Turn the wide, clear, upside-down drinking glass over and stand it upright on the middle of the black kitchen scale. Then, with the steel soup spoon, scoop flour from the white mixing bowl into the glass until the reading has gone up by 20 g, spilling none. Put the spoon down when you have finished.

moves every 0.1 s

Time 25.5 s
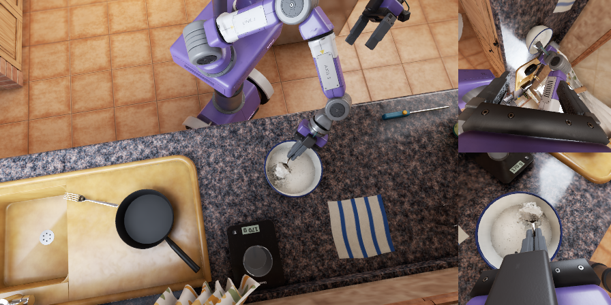C575 R553736308453573451418483554005e546658393 L598691384449549429520427435094e566633456

R500494500490500507500
R500498500
hold
hold
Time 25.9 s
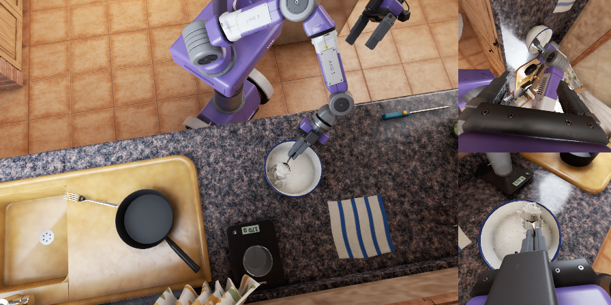C575 R553735308449566445419483556005e548663398 L598691384449549429520427435094e566633456

hold
hold
R500501500
hold
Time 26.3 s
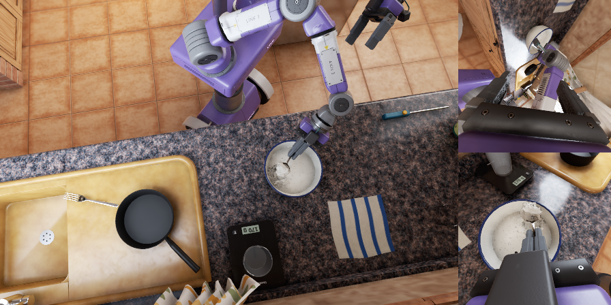C575 R553735308449566445419483555005e548663397 L598691384449549429520427435094e566633456

hold
hold
R494494483500496500500
R487489466500493500500
